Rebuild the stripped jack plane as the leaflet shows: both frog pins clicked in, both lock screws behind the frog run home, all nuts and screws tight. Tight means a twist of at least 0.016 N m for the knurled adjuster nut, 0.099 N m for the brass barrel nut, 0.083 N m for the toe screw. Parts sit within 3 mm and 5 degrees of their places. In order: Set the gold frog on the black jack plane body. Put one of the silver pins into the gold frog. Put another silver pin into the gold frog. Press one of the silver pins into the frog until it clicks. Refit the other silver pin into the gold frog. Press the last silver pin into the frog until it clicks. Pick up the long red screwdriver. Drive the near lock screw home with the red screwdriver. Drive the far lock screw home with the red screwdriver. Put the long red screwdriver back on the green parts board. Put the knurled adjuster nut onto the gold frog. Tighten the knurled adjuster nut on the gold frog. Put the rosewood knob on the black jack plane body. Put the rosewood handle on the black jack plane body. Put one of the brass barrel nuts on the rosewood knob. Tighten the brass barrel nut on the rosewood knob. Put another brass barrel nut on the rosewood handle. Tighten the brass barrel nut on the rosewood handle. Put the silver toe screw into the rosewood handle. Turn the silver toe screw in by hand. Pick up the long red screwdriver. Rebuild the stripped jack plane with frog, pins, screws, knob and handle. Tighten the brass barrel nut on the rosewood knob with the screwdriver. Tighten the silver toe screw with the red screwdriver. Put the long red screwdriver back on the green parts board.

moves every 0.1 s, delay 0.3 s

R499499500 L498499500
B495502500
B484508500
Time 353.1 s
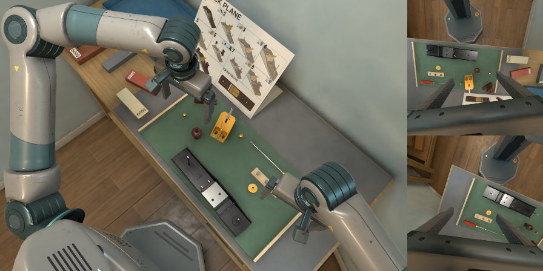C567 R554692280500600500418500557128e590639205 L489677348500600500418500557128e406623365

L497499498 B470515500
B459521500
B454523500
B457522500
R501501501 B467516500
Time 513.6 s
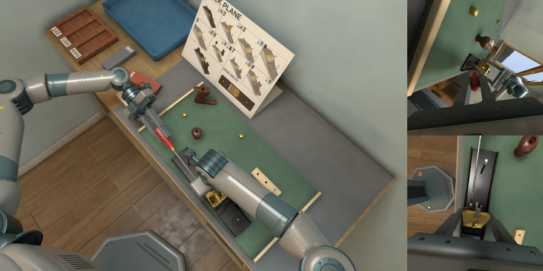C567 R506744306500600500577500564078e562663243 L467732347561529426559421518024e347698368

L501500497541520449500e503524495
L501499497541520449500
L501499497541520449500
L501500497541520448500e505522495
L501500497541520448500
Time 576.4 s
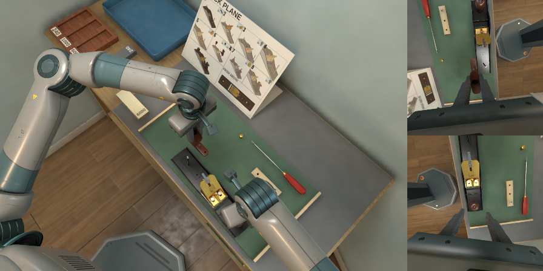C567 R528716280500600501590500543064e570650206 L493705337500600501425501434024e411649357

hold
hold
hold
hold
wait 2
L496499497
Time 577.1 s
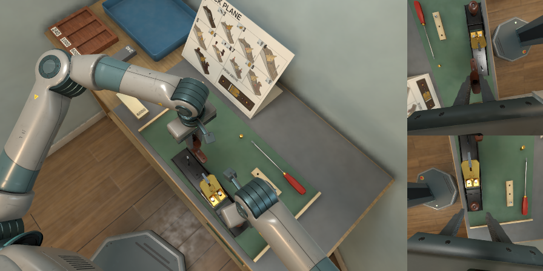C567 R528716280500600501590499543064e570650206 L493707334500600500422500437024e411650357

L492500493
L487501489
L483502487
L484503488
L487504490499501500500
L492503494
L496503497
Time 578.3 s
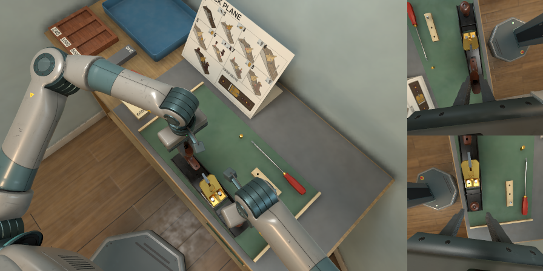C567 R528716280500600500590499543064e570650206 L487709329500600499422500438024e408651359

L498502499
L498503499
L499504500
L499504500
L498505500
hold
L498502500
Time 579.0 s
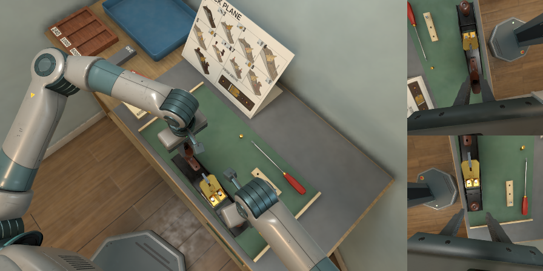C567 R528716280500600501590499543064e570650206 L487710329500600500422500438024e408651359

hold
hold
hold
L499504499
L498510499
L498519499
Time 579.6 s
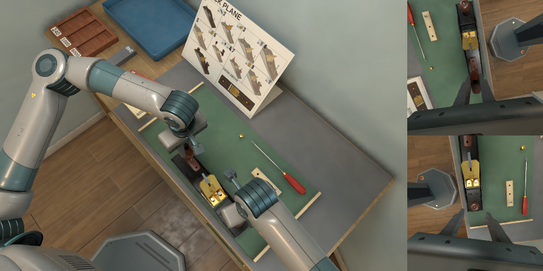C567 R528716280500600501590499543064e570650206 L487712329500600499422500438024e408652360

L498525500
L499530500
L499531500
L499531500
L498530500
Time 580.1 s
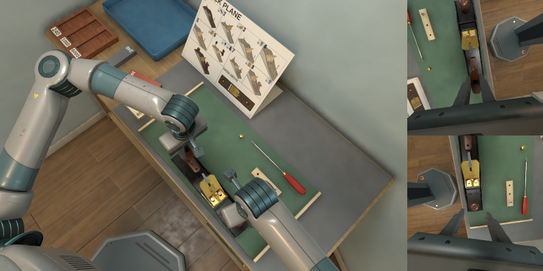C567 R528716280500600501590499543064e570650206 L487717329500600500422500438024e408655360

L498523500
L498515500e501507501
L499508500
hold
L499501499
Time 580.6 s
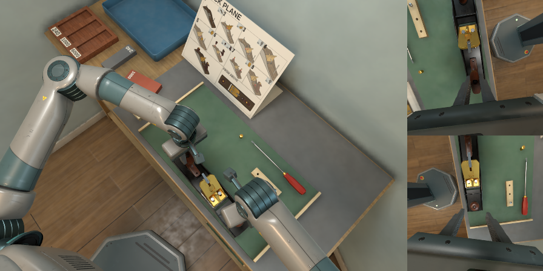C567 R528716280500600501590499543064e570650206 L487730329500600499422500438024e408663362

hold
hold
L498500500500500500526
hold
hold
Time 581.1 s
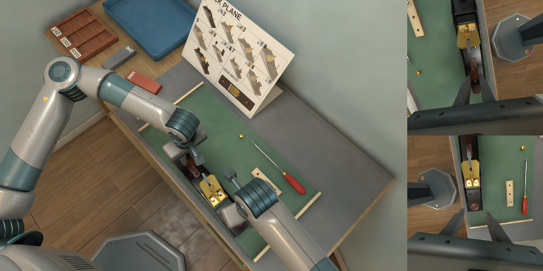C567 R528716280500600501590499543064e570650206 L487732329500600500422500438024e409663362

hold
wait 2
L499488499
R499499502500499500497 L498476500
R499501510500493500500 L493459504
R500504522500485500495 L486451509
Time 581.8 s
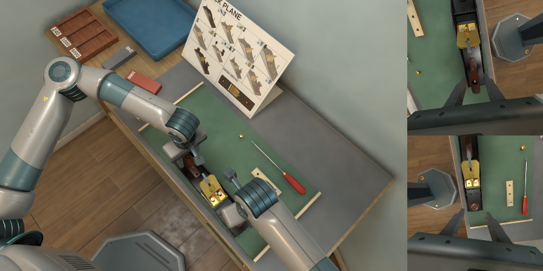C567 R528716280500600501590499543064e570650206 L487733329500600500422500438050e408663362

R502508538500474500500 L474459516
R504510552500465500496 L467474521
R505512560500460500500e491510554 L468489521
R505513564500458499495 L476496515
R505513564500457499500 L486498508
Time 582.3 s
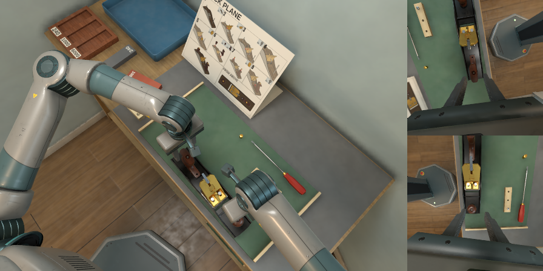C567 R528718286500600500583500555057e569651212 L483718331500600500422500438050e404656362

R506513564501457499495
R506513563501457500500
R506513563501457500496
R505513564501456500500
R505513564501456499495e471514555
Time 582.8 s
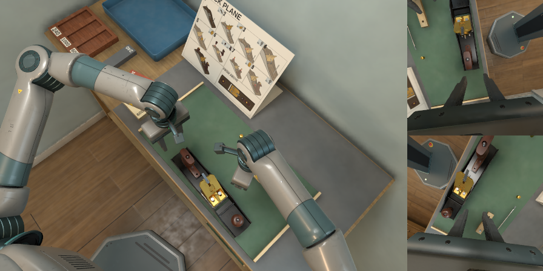C567 R531723312500600499538501593043e565656234 L474716338500600500422500438050e394656365

R505513564501456499500
R506513563501457499496
R505514558501460499500
R505515549501466499500
R503515533502477499500
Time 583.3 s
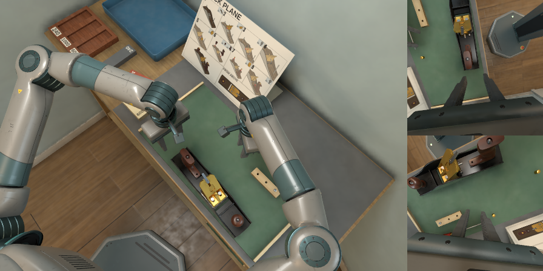C567 R533729339499600499476501597034e555663257 L474716338500600500422500438050e394655365

R502514517
R501509506
R501504501501499500500
hold
hold
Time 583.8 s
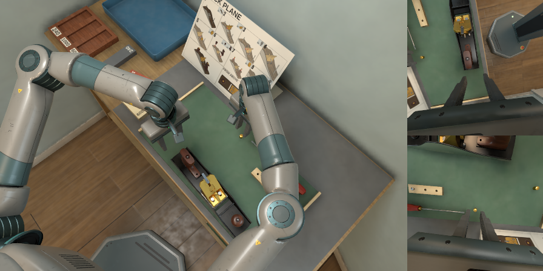C567 R535736357500600499437501578030e543669272 L474716338500600500422500438050e394655365

hold
hold
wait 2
R500498498 L501499498
hold
hold
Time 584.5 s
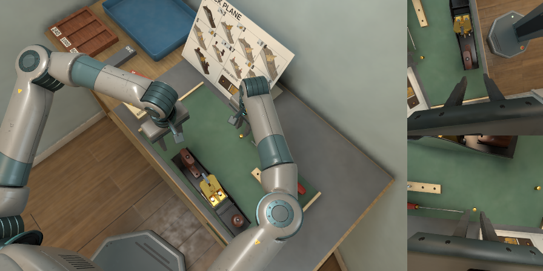C567 R535737358500600500436500577030e542670273 L474716338500600500422500438050e394655365

R500499498
hold
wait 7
R499512499
R500524499500500499500
R500534499
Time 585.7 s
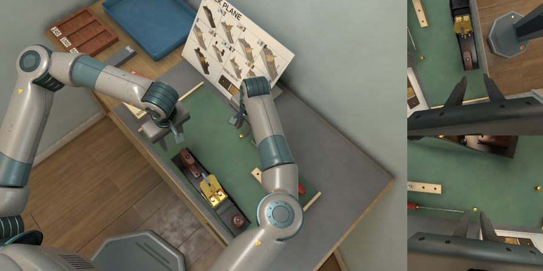C567 R535737358500600500436500577030e543670272 L475716337500600500422500438050e395655365

R500533499
R500523499
R499512499501500500500
hold
hold
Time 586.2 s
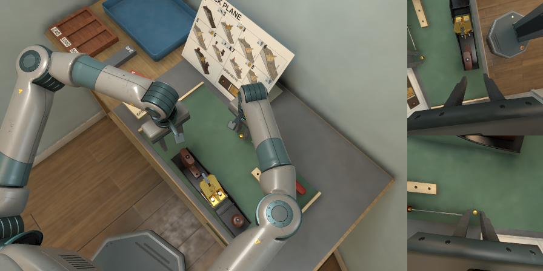C567 R535746358500600500436501577030e543675273 L475716338500600500422500438050e395655365

hold
hold
R500499499500500500470
hold
hold
hold
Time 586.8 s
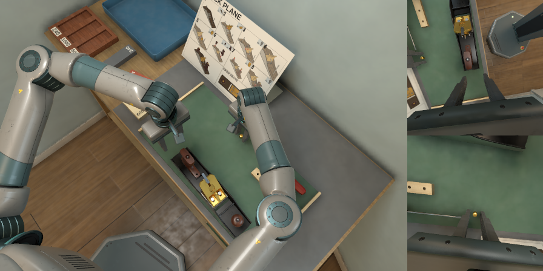C567 R535749358500600500436500577030e544677273 L475716338500600500422500438050e395655365

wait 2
R499488498
R499477495500499500500
R497467481500495500500
R495465465500489500500
R494470449500484500500
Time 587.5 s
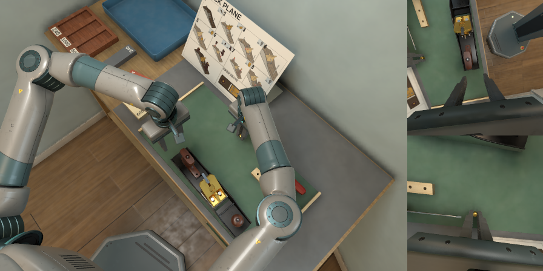C567 R535748358500600500436500577012e544677273 L475716338500600500422500438050e395655365

R493475440499481501500
R493480436499479501500
R493483434499479501500e529489453
R492484434499479500500
R492484434499479500500
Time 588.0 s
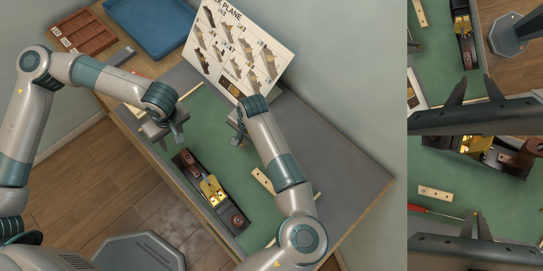C567 R534736341501600501423500564012e553669260 L475716337500600500422500438050e395655365

R491485433498478501500
R492487433498478501500
R492490433498479501500
R492493434499479500500e515499452
R492494438499480500500
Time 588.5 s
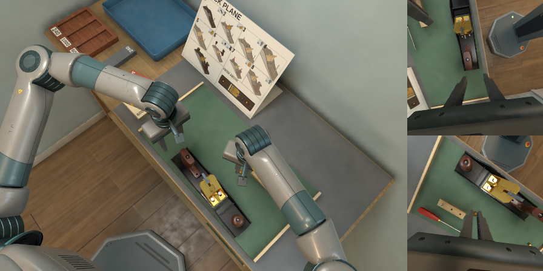C567 R531729315501600501408500538012e565665239 L475716337500600500422500438050e395655365

R492496445499482500500
R494498458498487501500
R496499471499491501500 L499500500
R497499484
hold
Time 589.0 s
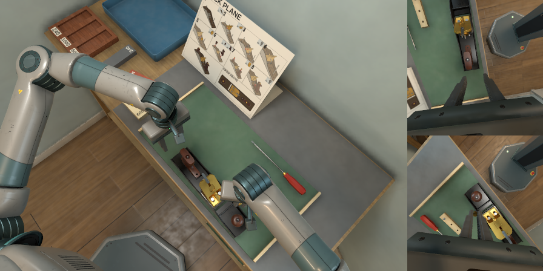C567 R528727289501600501401501511012e572664218 L475716337500600500422500438050e395655365

hold
hold
hold
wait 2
R498500501
hold
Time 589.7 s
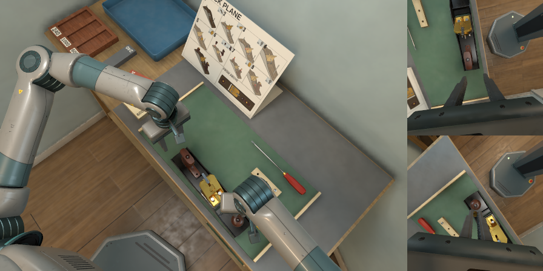C567 R527727284500600500400500505012e573665212 L475716337500600500422500438050e395656365

hold
R499499500
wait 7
R499501496
R499503493
R498507489
R498509487
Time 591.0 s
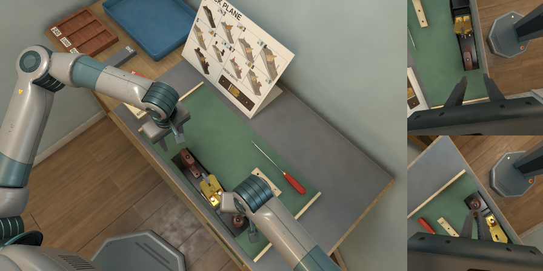C567 R527727284500600500400500505012e573665213 L475716337500600500422500438050e395656365

R498511489
R499510493
R499508497
R499505499
R499503499
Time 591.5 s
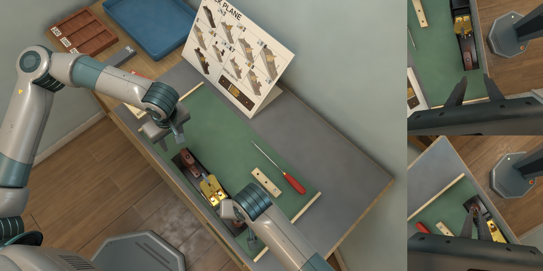C567 R527731280500600500400500505012e574667209 L475716337500600500422500438050e395656365

hold
hold
hold
hold
R498501500
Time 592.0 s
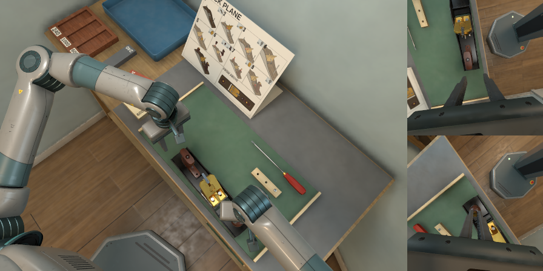C567 R527733280500600500400500505012e574669209 L475716337500600500422500438050e395656365

R498502500
R498504500
R499504500
hold
hold
hold
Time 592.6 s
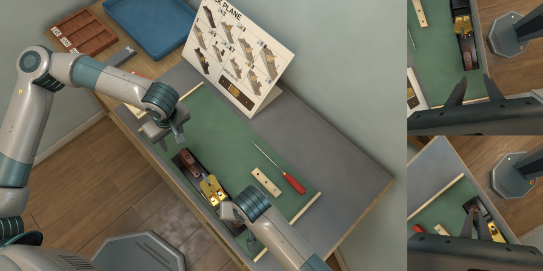C567 R527734280500600500400500505012e574669209 L475716337500600500422500438050e395656365

R499500500500515500500e499497502
R499500500500531500500
R499500500500543500500
R499500500500547500500e499495501
R499500500500548500500
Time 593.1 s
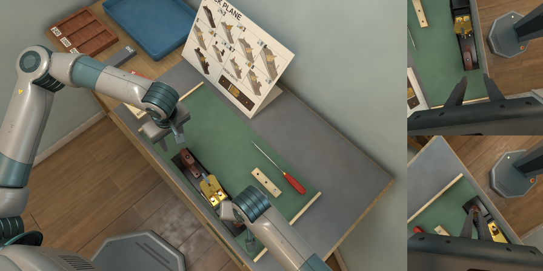C567 R527734280500600500401500513012e574669209 L475716337500600500422500438050e395656365

R499500500500546499500
R499500500500533499500
R499500500500518500510
R499500500500507500505
R498500498
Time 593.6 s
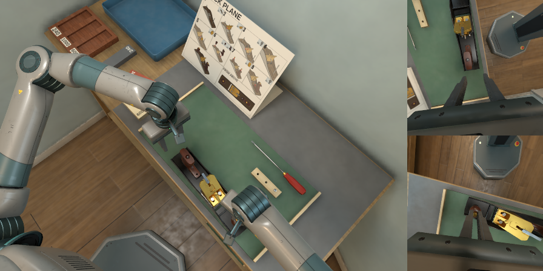C567 R527734280500600500429500571012e574667209 L475716337500600500422500438050e395656365

R495500494
R494501491
R502501497
R511500507
R511500512
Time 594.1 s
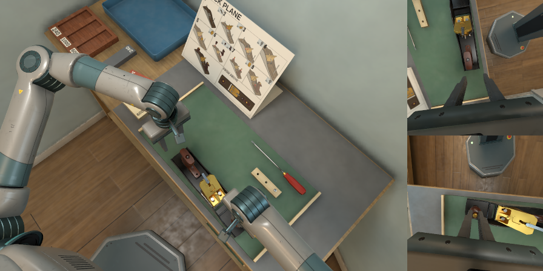C567 R527735279500600500437500578017e574667209 L475716337500600500422500438050e395656365

R504500512
R490499501e498495509
R482498491
R485498485
R494498488
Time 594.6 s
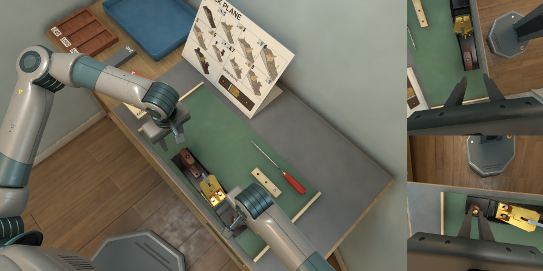C567 R529736282500600500437500578017e574668209 L475716337500600500422500438050e395656365

R508499498
R516499509
R513500514
R503500512
R490500501
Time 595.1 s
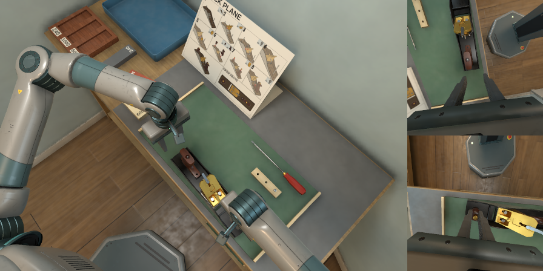C567 R526735278500600500437500578018e574667208 L475716337500600500422500438050e395655365

R481499490
R485498485
R494498488
R508498498
R516499509
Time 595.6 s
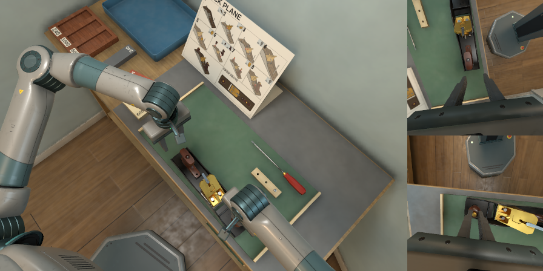C567 R526736280500600500437501578017e574667210 L475716337500600500422500438050e395656365

R513499514e499499507
R503499512
R490499501
R481499490
R485499485
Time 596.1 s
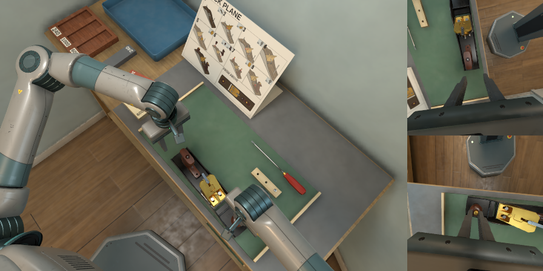C567 R529735281500600500437500578017e574668209 L475716337500600500422500438050e395656365

R494499488
R508499498
R516499509
R513499514
R503499512
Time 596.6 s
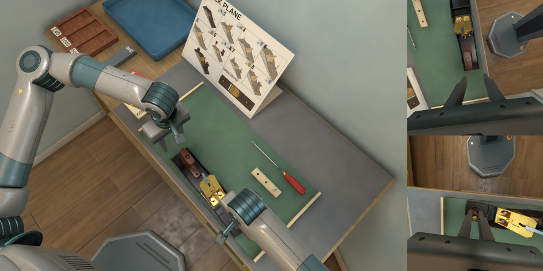C567 R525735278500600500437500578017e574667209 L475716337500600500422500438050e395655365

R489499501
R481499490e499496503
R485499485
R494498488
R508499498
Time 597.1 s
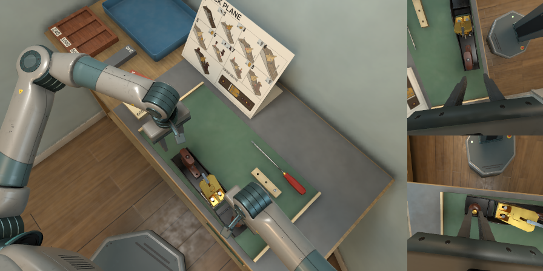C567 R528736281500600499437501578018e574668210 L475716337500600500422500438050e395655365

R516499509
R512500513
R503500511
R490499501
R482498491
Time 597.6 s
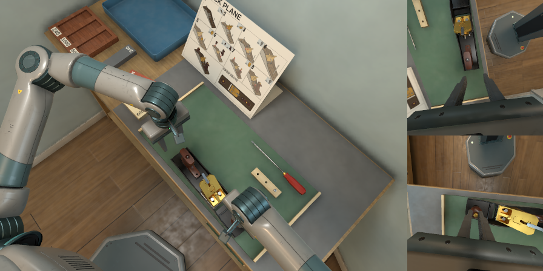C567 R528735280500600500437500578018e574667208 L475716337500600500422500438050e395656365

R485498486
R494498488
R508499498
R516499508e500500499
R513500513
